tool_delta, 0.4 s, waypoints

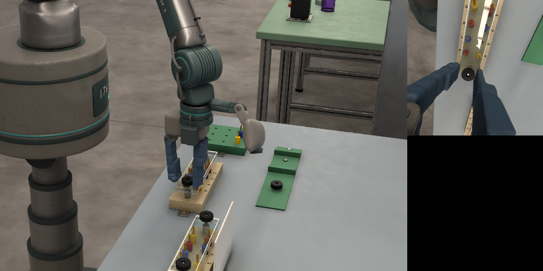R 1 682 1235, 1 100 -1, 95 -1 -31, 33. Camera 752, 1 43 91, 100 -3 0

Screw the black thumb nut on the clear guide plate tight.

R512494500500500396500
